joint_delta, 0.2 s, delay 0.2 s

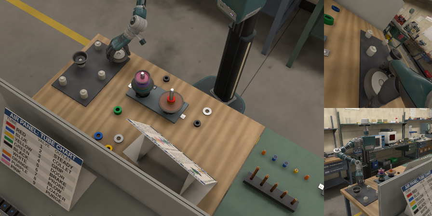R joints 60 59 -88 102 24 -53 79, 571 -253 890, 10 -2 -100, 98 -18 10, 95, tips 15 -11 123, 21 100 125, 4 97 125, -13 96 122, -28 93 108. Torso joints 788. Base. Camera 1213 899 2506, -34 -40 -85, -80 60 4

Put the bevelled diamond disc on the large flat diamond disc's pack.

R498501500504492497505483t500519504i499488502m500494500r500495501l500500500 B500500500
